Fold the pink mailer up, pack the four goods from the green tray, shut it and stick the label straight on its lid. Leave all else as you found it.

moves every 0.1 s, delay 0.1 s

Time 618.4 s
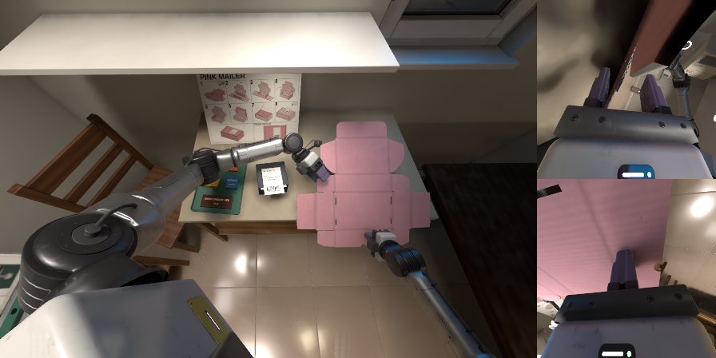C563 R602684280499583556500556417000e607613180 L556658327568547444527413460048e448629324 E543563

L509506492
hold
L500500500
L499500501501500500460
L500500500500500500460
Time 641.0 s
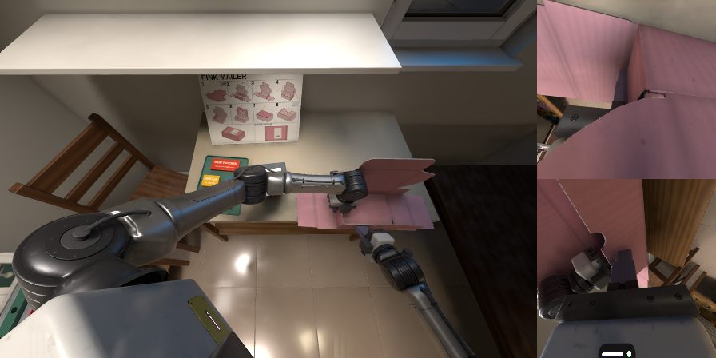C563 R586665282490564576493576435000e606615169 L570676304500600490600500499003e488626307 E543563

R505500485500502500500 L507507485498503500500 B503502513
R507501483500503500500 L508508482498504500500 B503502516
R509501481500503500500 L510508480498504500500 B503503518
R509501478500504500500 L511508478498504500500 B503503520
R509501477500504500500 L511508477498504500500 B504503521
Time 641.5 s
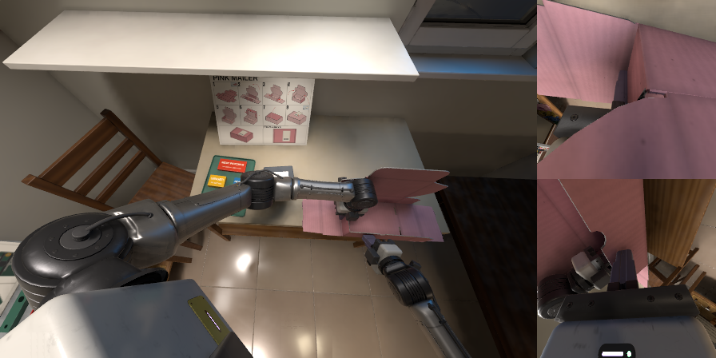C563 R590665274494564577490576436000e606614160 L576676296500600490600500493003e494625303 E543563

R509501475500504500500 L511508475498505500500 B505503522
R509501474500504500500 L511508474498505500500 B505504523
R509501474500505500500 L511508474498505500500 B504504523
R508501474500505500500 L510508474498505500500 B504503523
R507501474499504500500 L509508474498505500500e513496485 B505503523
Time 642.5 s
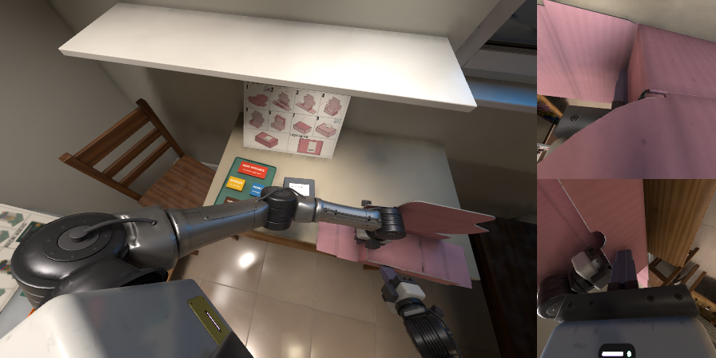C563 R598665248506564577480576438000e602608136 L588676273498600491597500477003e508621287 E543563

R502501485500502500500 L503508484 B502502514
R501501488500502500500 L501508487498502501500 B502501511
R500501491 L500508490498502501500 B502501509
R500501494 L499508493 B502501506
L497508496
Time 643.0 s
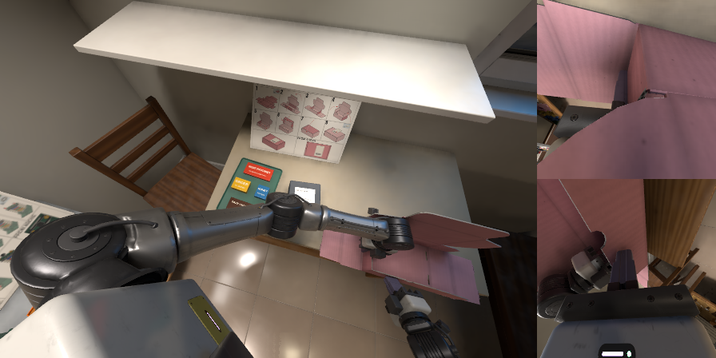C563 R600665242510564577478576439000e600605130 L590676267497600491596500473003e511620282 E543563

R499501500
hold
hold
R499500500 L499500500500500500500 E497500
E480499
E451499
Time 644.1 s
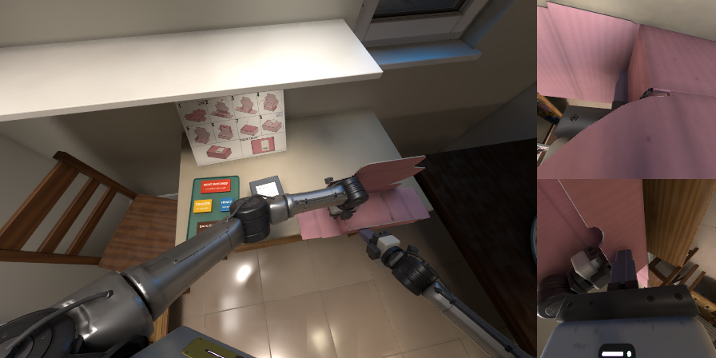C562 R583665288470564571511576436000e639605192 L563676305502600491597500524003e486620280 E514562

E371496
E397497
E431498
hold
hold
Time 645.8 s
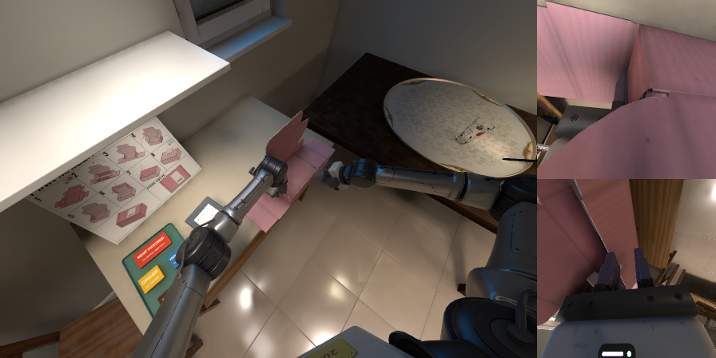C561 R556661340449580532559559445030e640589283 L510677327507600494565500576003e463621262 E478561

R532489542488499484500
R525495543490499487500
R518503545493500490500
R510517533496500493500
R504531515
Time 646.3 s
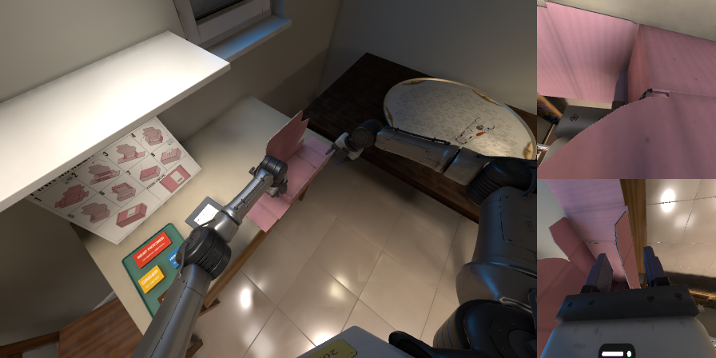C561 R571657363472595514572530437050e631589294 L510677327507600494565500576003e463621262 E478561

R493530509499501498500
R481517515499501497500
R473506519497500495500
R471503515494499492500
R469502508492499490500
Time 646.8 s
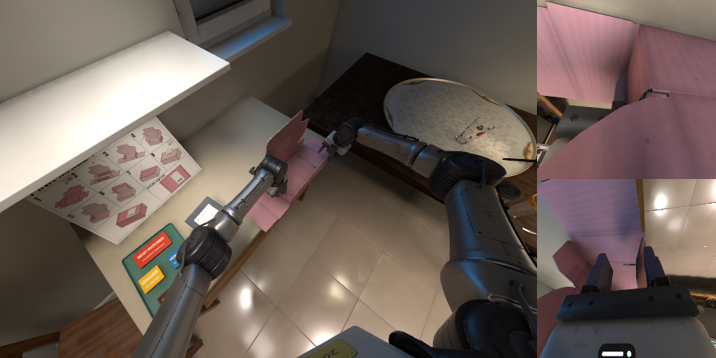C561 R566667372478597510573523436050e617596302 L510677328507600494565500576003e463620262 E478561

R465501501491500489500
R466500493492500491500
R468500485494500494500e478498509
R475501476497500496500
R481501470
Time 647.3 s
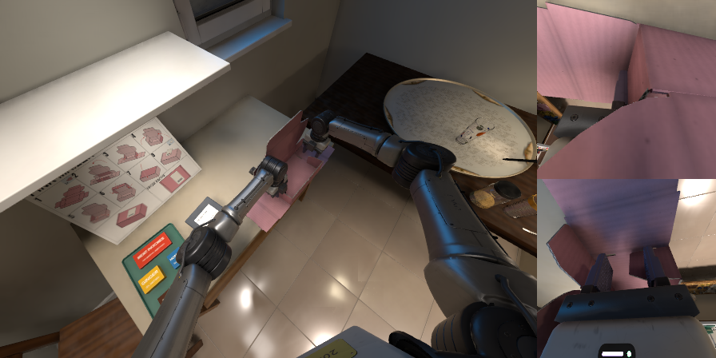C561 R549668372494600496576502435050e599597311 L510677328507600494565500576003e463620262 E478561

R493503466
R503504465499500500538
R504503487
R499502519
R505500541502500504500
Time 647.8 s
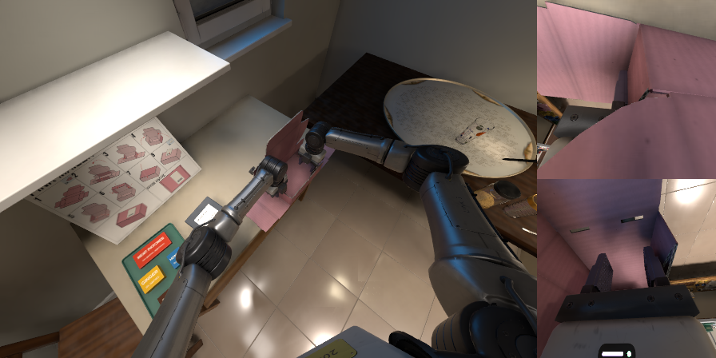C561 R545669358496600495576499435050e605597309 L510677328507600494565500576003e463620262 E478561

R523498547504501508500
R534498543506501509500 L500507497
R529496537507501509500
R523496533507500509500
R521496532506500509500
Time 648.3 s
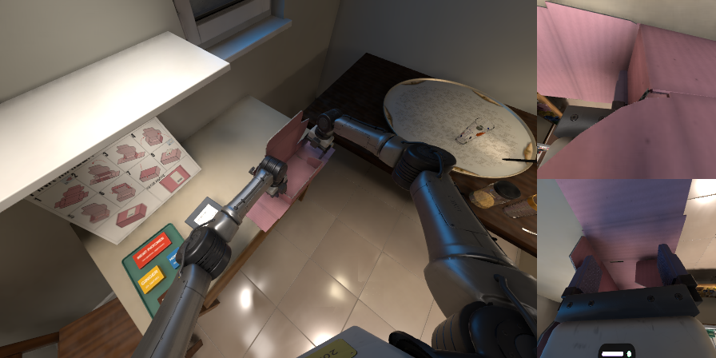C561 R555668380484599502575513435088e600599310 L510677328507600494565500576003e463620262 E478561

R508499530505500506500
R490504528
R478509513
R477512493500500500462e492503501
R487509478500501499500
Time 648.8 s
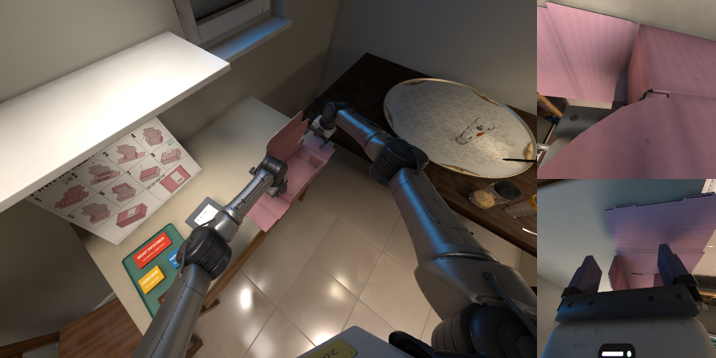C561 R555668394475596508573524436088e586601314 L510677327507600494565500576003e463621262 E478561

R495501471499501497500
R502497466499500496500
R506498462498499495500
R501502458498498495500
R493502459
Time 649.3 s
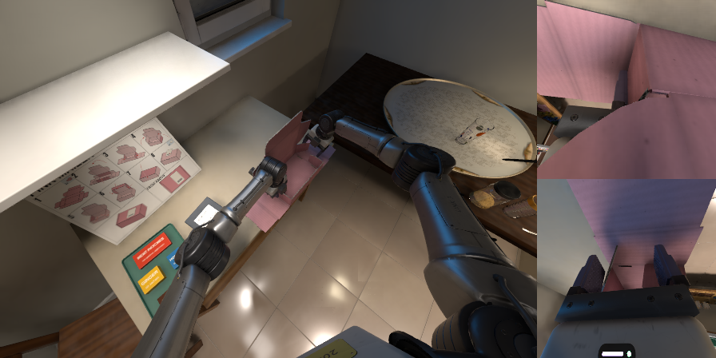C561 R553669379480598507573519435072e602599309 L510677327508600494565499576003e462621262 E478561

R484501466
R475500472e503498499
R466500483e489501505
R464499495500500500510e479502509
R479486499499502501500
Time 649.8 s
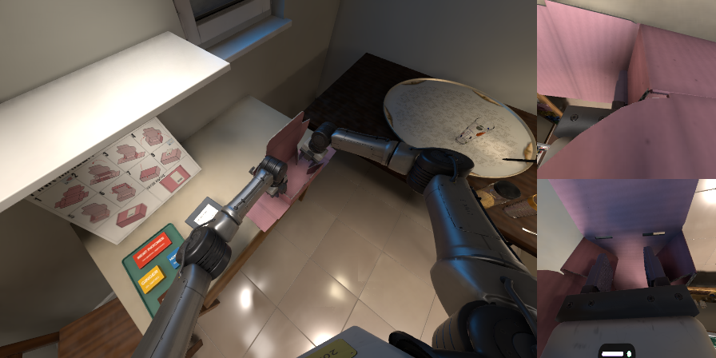C561 R543669364483598506574517435049e607598307 L510677327507600494566500575003e463620262 E478561

R504468498498506503500
R524463500497512506500
R531471503495518509500
R532483504493523512500
R534491505492526514500
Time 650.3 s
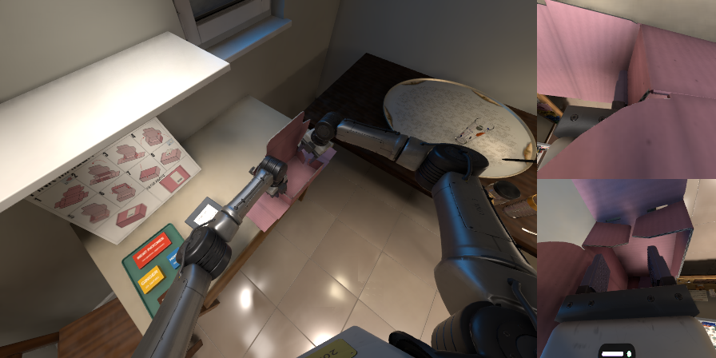C561 R545656364476597506561520423060e613594306 L510677328508599494566500575003e463620262 E478561

R538498505492527516500
R541502505493527517500
R542506504493527516500
R541508503493526516500e524496480
R538512501493526517500e521499481
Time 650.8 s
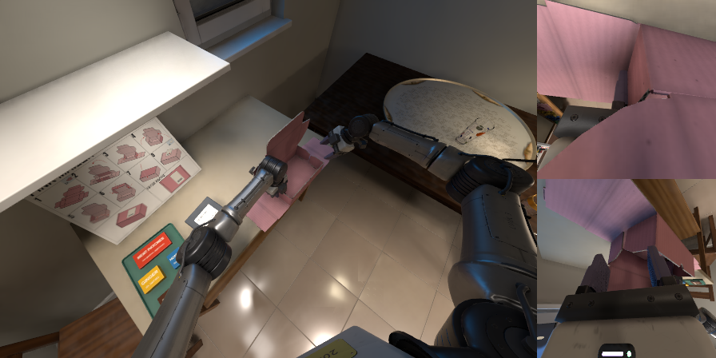C561 R565655367453587511511518402060e628593295 L510677328508599493566500575003e463620262 E478561

R534516499492526517500
R529522496491525517500
R525525496491524517500
R521530496491523516500
R516533497492521515500
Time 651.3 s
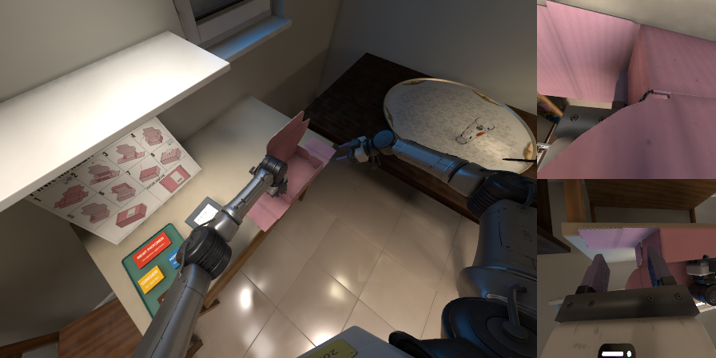C561 R582664367436572525462498407060e636596285 L510677328508599493566500575003e463620262 E478561

R505538500494515511500
R493541506497509506500
R478537514499504503500
R469529521
R475516518500500500500
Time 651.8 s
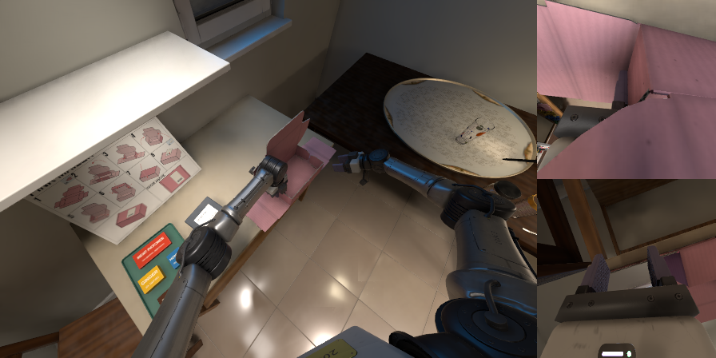C561 R582683370431563535443482420060e628611285 L510677328508599493566500575003e463620262 E478561

R488506508
hold
hold
hold
hold
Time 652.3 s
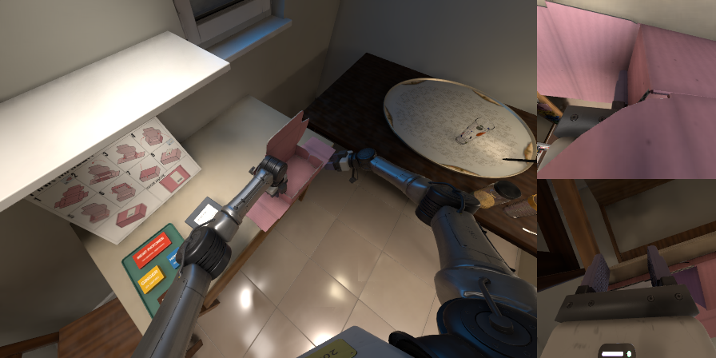C561 R576687375431563535443482420060e620616289 L510677328508599494565500576003e463620262 E478561

hold
R502501497
hold
R501501498
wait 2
R501488500496499502500
R501475500492497505500
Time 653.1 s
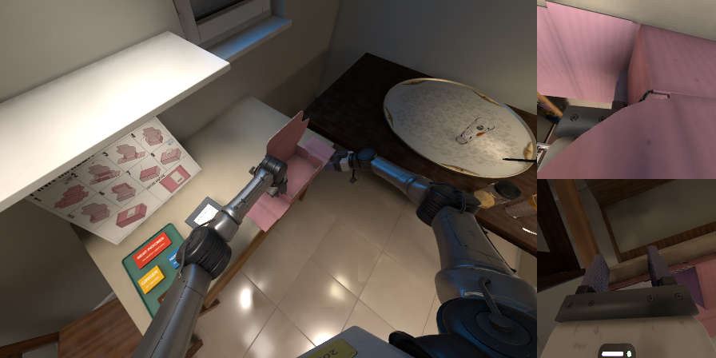C561 R576687374431563535443482420060e621616289 L510677328508599494565500576003e463620262 E478561

R497470496489495505500
R490470490488494503500
R484472488488494500500
R479475488488495497500
R477476495488495494500
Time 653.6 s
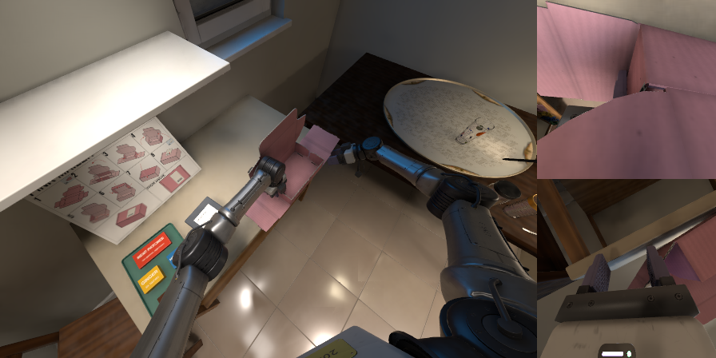C561 R574674372426565518450465421058e624607292 L510676328512599496564496576005e460622261 E478561

R482475503489495493500
R483474508489496493500
R483476508489496492500
R480480506488496488500e474483524
R478484504488496484500
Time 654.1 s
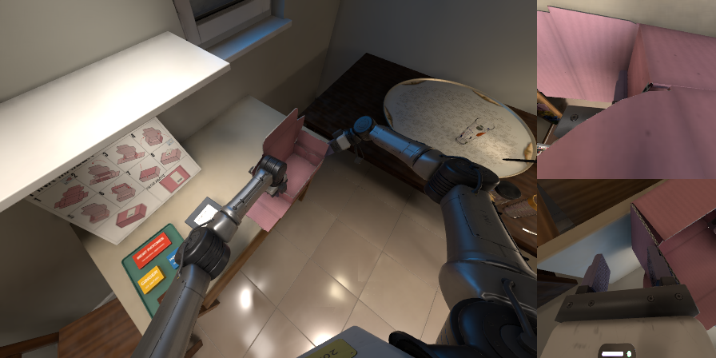C561 R564660373435576498451456425059e618599300 L510676328509599495565498576003e462621262 E478561

R478487502490496481500
R480491498492496480500
R481495493495497479500
R481501489498498479500
R482508483502499481500
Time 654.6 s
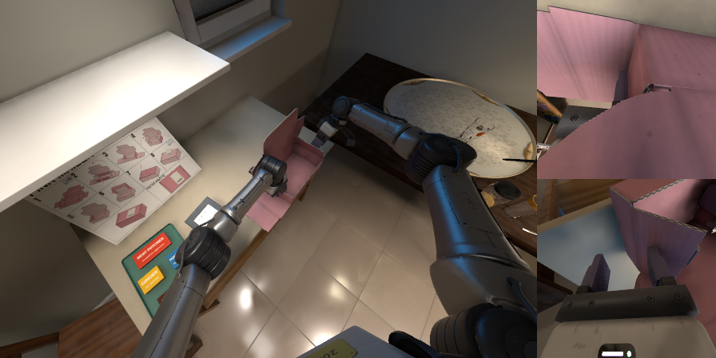C561 R553654374464592481441463428059e604591311 L510676328509599494565499576003e462621262 E478561

R483514479505499483500
R487522480509499485500
R490529486512500487500e497501501
R498533495511500490500
R504532502508500493500
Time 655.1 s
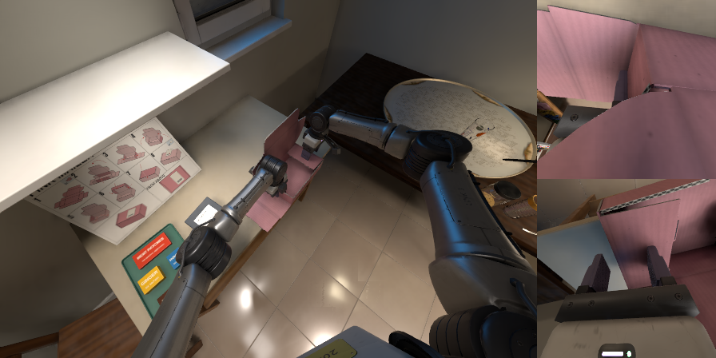C561 R547661367494600493435491425059e601589312 L510676328508599493565500576003e463620262 E478561

R507525504506500494500
R505517502506500494500
R504512501507500494500
R503511501507500494460
R503508500504500496460
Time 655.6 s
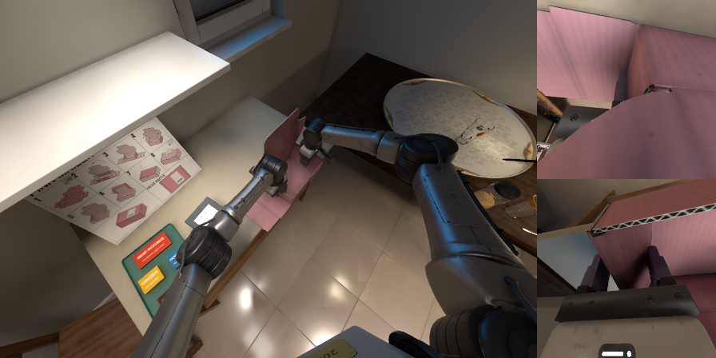C561 R548672369506600507435509425060e598593313 L510676328508599493565500576003e463620262 E478561

R502504499501500498460
hold
R501501498
R501500499500500500460
R502500500500500500463
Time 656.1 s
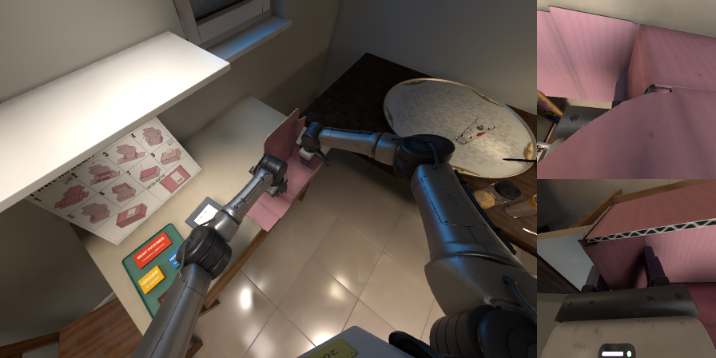C561 R549674369509599510435514425046e597593313 L510676328508599493565500576003e463620262 E478561

hold
hold
hold
hold
hold
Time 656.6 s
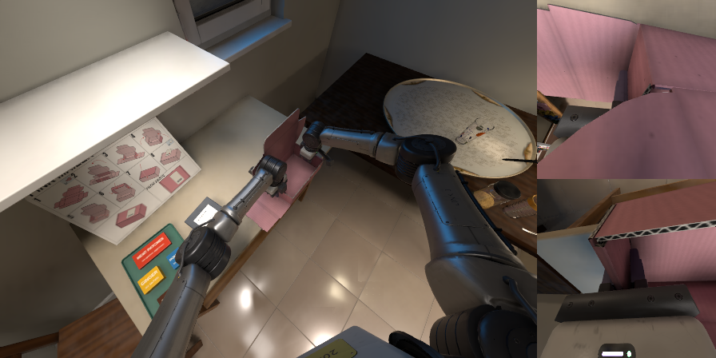C561 R549673370507599509436512424014e598593313 L510676328508599494565499576003e462620262 E478561

hold
R499501498502502498504
hold
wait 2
R498506499501501498490
R498511499
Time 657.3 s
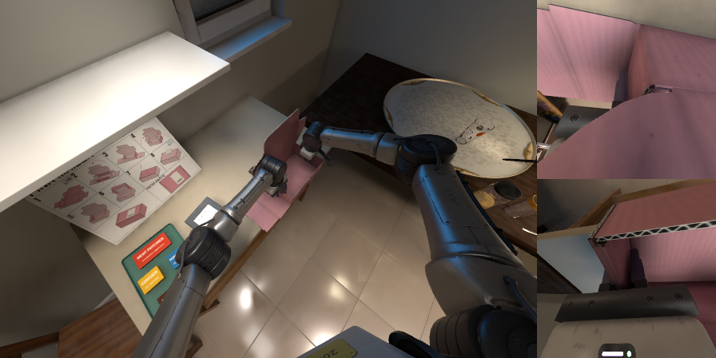C561 R549673370508599509436512424014e598593313 L510676328508599494565499576003e462620262 E478561

R499513498501501498509
R499517498
R499521498 L499509495
R500523498
R500521497
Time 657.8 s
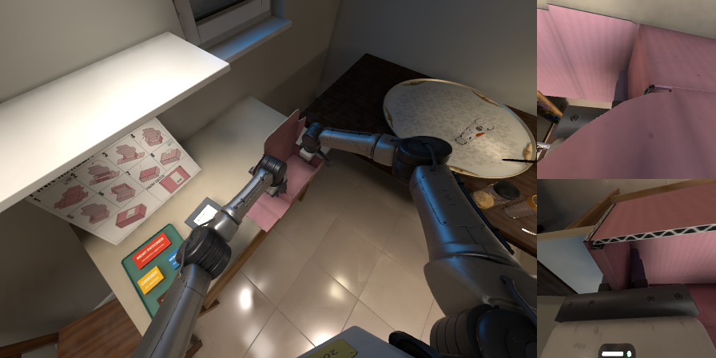C561 R549676370507599508436511424015e597595312 L510676328508599493565500576003e463620262 E478561

hold
hold
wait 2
R500516496 L499508495499501499540
R499514496 L499507495499501499540
R499511496 L499506495499501499540
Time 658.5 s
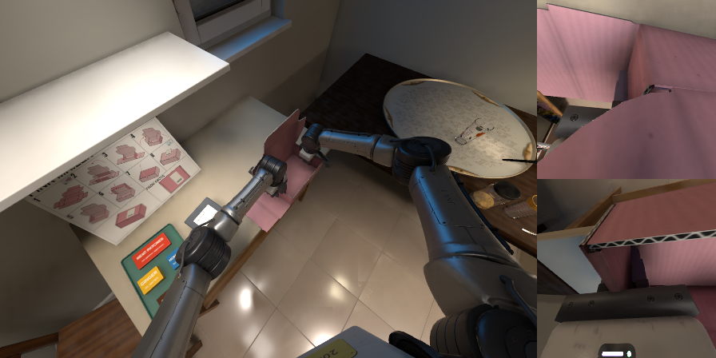C561 R549676370508599510436513424016e597595312 L510676328508599494565500576003e462620262 E478561

R499509496 L499501495499501499540
L499481492500501500540
L500460489501500500540
R499509497 L500455484506500502539
L501463477511499504500e472505494
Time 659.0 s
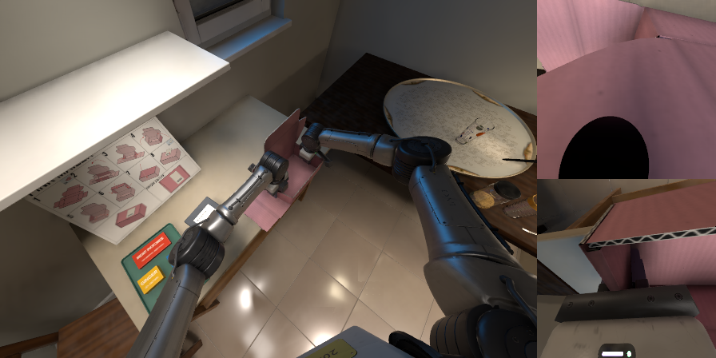C561 R549676370508599510436513424016e596595313 L510665325508600495565499576035e458621262 E478561

L502478468517498507500
R499509497501501499500 L503489464523498510500
L506500461526498512500
L509507460526498515500
L513517460524497519500
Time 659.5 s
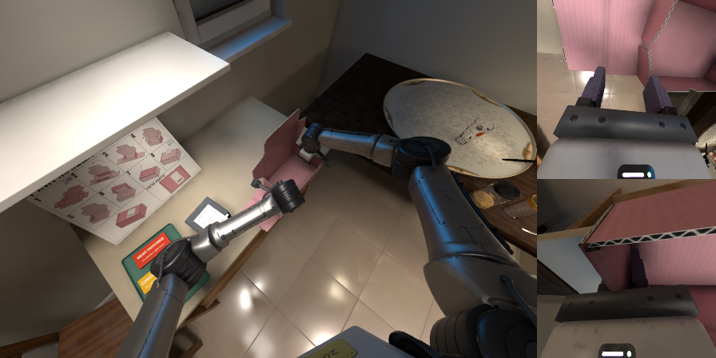C561 R549676370508599510436513425016e596595313 L513658308491594533565480574060e446627256 E478561

L515526461521497522500e523511494
L515534464518496522500e531511494
L512538471515496520500
L503542485509497515500
L492543501505499509500
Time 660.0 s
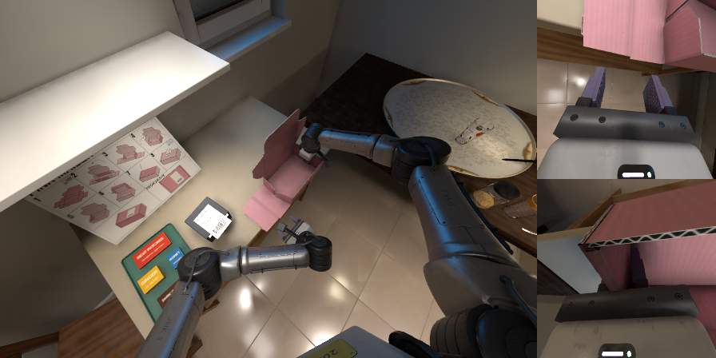C561 R549676370508599510436513425016e596595313 L520673291457568560568480571060e457634251 E478561

L478536516e494503497
L471527522e484498502
L478513517
L491505505
hold
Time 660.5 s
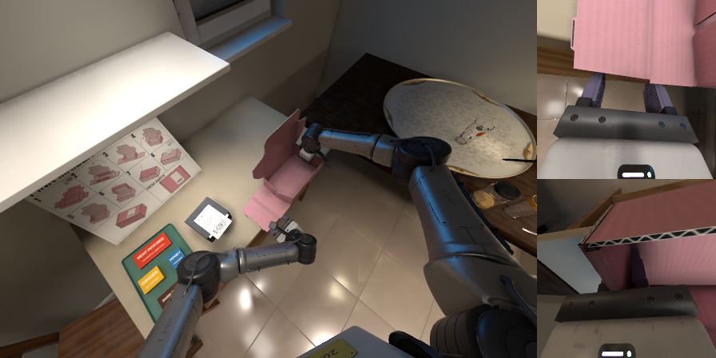C561 R549676370508599510436513425016e597595313 L511687299454563562569482570060e456636249 E478561

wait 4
L498500498
hold
hold
hold
L499488498503502497500
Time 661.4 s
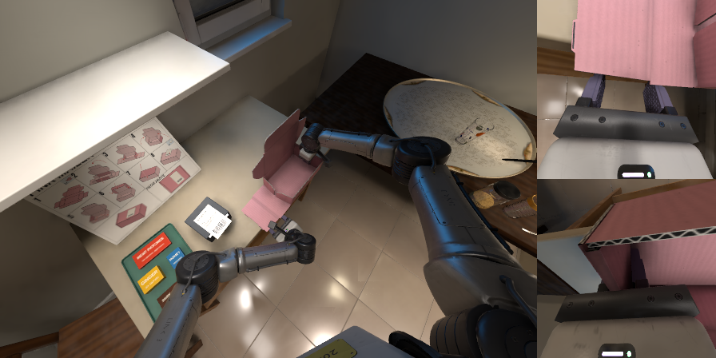C561 R549676370508599510436513425016e596595313 L510687299454564562569482570060e455636249 E478561

L499475500506504494500
L502470505507505490500
L508472511505506488500e485489509
R499510496 L509474517502506488500e488487511
L507475521498505488500e489487510
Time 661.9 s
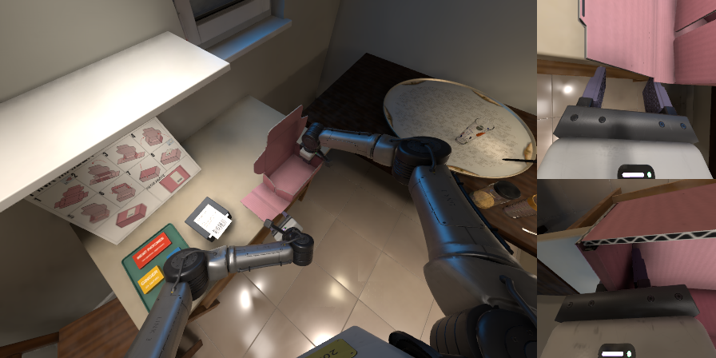C561 R549676371508599509435512425019e596595313 L512676301467564569570467563058e448633252 E478561

L499476519495504488500e484488507
L491476515494504488500e478488505
L488475514495504488500e474488503
L488474516494504487500e475488502
L489478519490504486500e478488502
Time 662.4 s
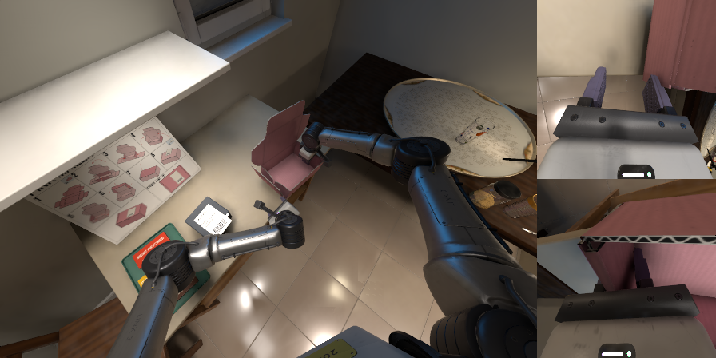C561 R549676370507599508433510426022e596595313 L511663310487574566567458561059e439627255 E478561

L489483520486504486500e482487504
L493487520483503487500e490487506
L497490519482503488500
L503494518481503491500
L507499519480502494500
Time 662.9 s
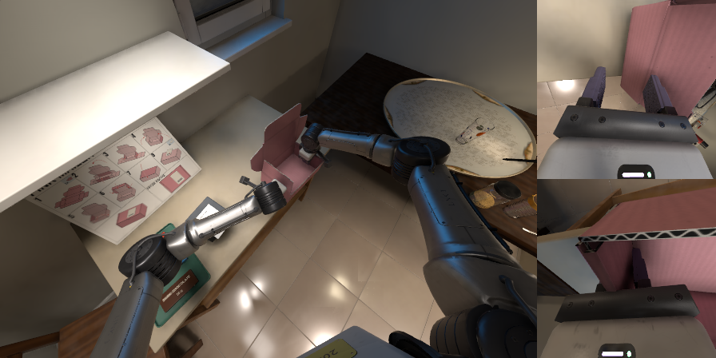C561 R549676370509599510434513426020e596595313 L507655320510589545562459567059e432620258 E478561

L513506520480501498500
L517513519482500502500
L515522513483499508500
L510527507485499511500
L502531498489499509500
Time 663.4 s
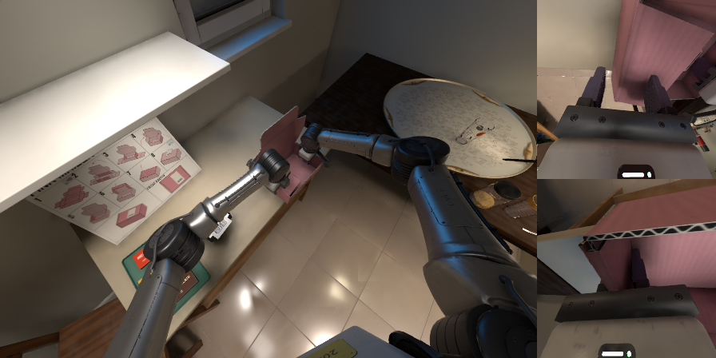C561 R549676370509599510434514426017e596595313 L512659329510599512563484576059e450614266 E478561

L496531492492500506500
L493525490493500506500
L496517492493500506500
L497512494493500506500
L497510494493500506460
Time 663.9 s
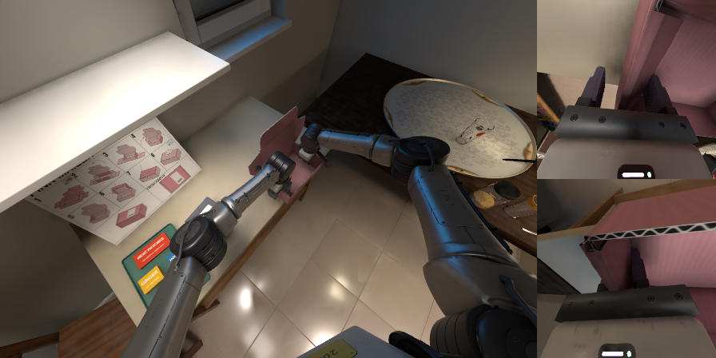C561 R549676370510599511435514426017e596595313 L511671328497600496563505577060e462613266 E478561

L497507495495500504460
L499503496498500502460
hold
L499501498499500500460
L496501497499499500465
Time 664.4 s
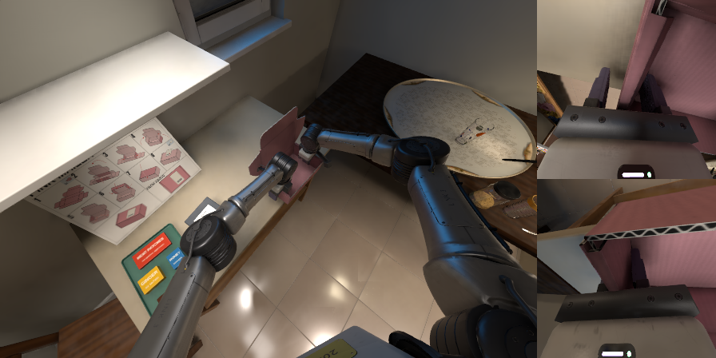C561 R548676370509599511435514425017e596595313 L511674327492599490563513576044e468612266 E478561

hold
hold
hold
hold
hold
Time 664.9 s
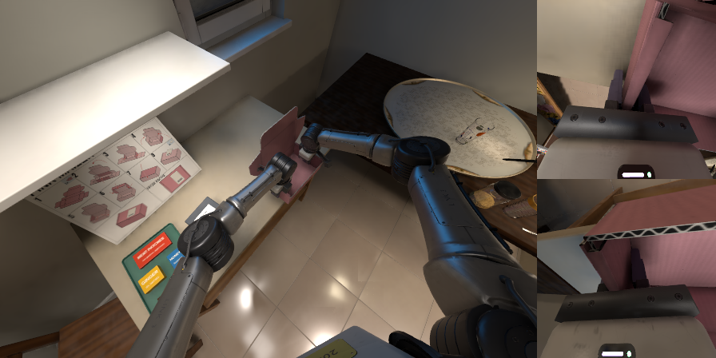C561 R549676371509599511435514425017e596595313 L511674327493599491564511576015e466613266 E478561

L499505498498498502497
L499510498
L499514498498498502509
L499517498
L500516498
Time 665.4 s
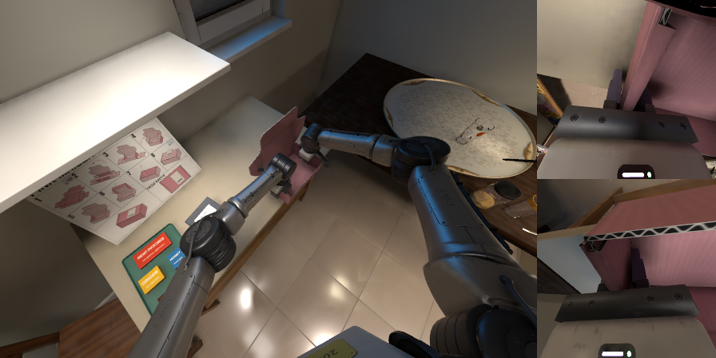C561 R549676370509599511435514425017e596595313 L511676327492599490563513576017e468613266 E478561

L501518497
L501518497
hold
hold
R502505496 L500509497
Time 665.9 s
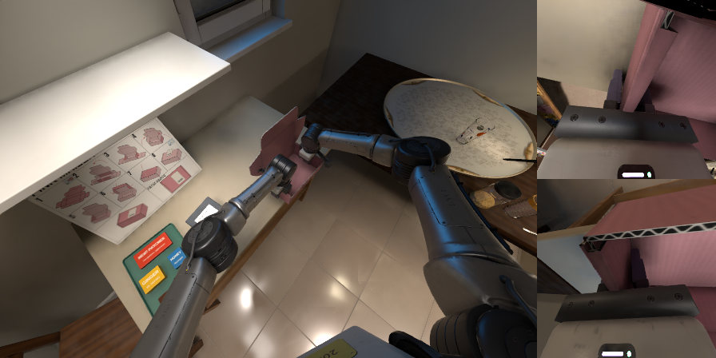C561 R549676371509599511435514426017e597595313 L511676327492599491563511577017e468613266 E478561

R500501495 L499500496e499496501
R492499490 L491497491
R481498485e495495503 L481497485
R469498481 L470498481499498500500
R464498480 L465498480
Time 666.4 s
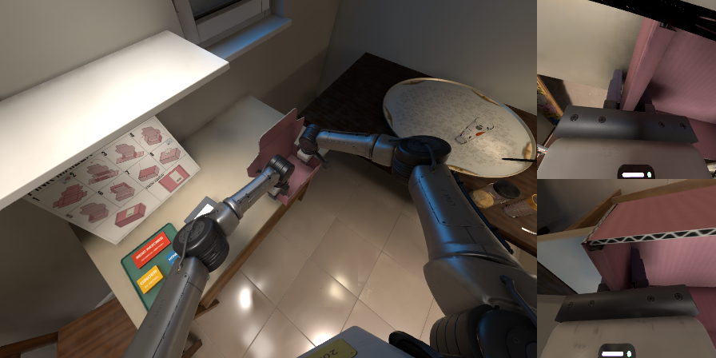C561 R545675367509599510435514425016e595594313 L507675324491599490563513576017e460614266 E478561

R463499478500498500500 L464499478
R462501476 L464500476498498500500
R462501476 L464501476e457506485
R463501478 L465501478499498500500e460503484
R468501481501498500500 L470501481
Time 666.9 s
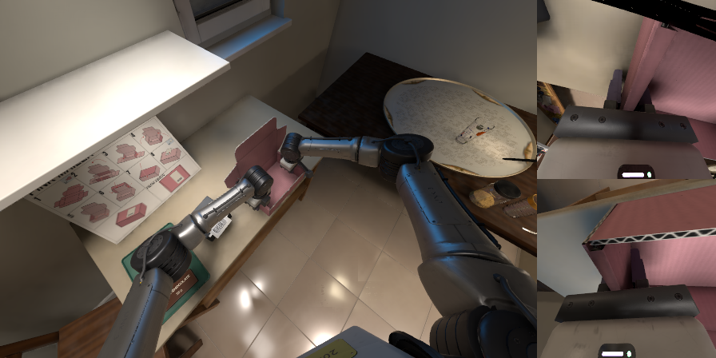C561 R526675356509599509436513425016e587595315 L489675312492599490562513577016e435620259 E478561

R475502485501498500516 L476502484499499501516
R486502491 L487502491
hold
R500501499
R501501500 L500500500
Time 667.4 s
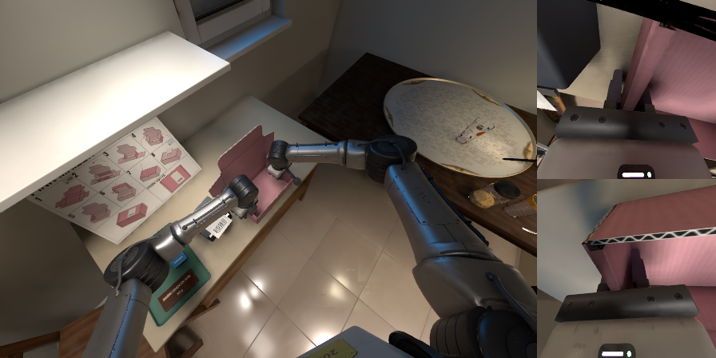C561 R516676350509599510437514424022e581597316 L479676305492599490562513578016e424622253 E478561

L499500500499499500500
hold
hold
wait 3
L501501501
hold
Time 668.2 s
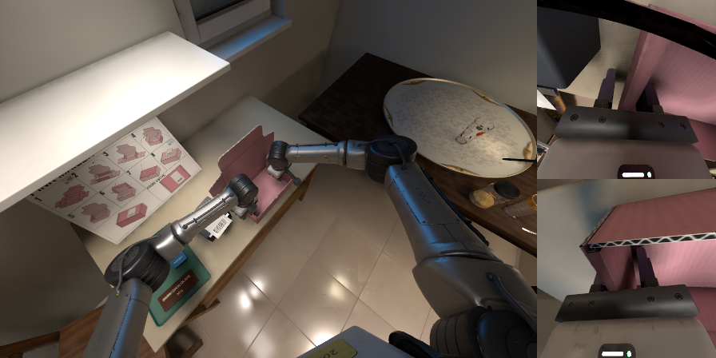C561 R516676349509599511437514424032e581597316 L478676306492599489561514578032e425622253 E478561

L501500501
hold
hold
R501482501496501503500e508489502 L500482499504502497500
R501463501493501506500e516479503 L500462499507504494500
